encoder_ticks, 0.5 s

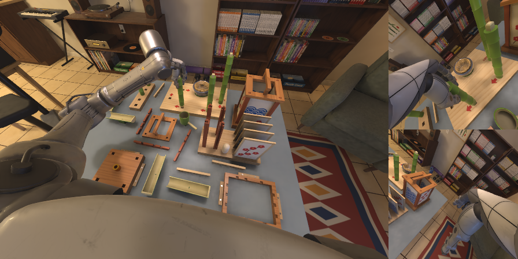R joints 8 93 30 128 96 -86 33, 472 -440 416, 0 0 -100, 99 17 0, 104, tips 9 -10 133, 25 112 135, 6 113 135, -11 113 131. L joints 45 47 -34 118 45 -88 44, 658 201 193, 0 0 -100, -97 25 0, 20, tips 15 -30 134, 25 -67 135, 6 -66 136, -11 -60 132. Torso joints 689. Base. Head 12 55. Camera 125 14 597, 56 12 -82, 21 -98 0
2145,3107,2386,3501,3144,1069,2427,104,9,-10,133,25,112,135,6,113,135,-11,113,131,2564,2581,1662,3390,2560,1043,2546,20,15,-30,134,25,-67,135,6,-66,136,-11,-60,132,689,0,0,2048,2184,2674

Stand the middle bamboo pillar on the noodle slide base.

2145,3107,2386,3501,3144,1069,2427,104,9,-10,133,25,112,135,7,113,135,-11,113,131,2553,2577,1655,3385,2547,1055,2543,5,14,-55,126,23,-53,130,6,-54,131,-11,-60,132,689,0,0,2048,2185,2674
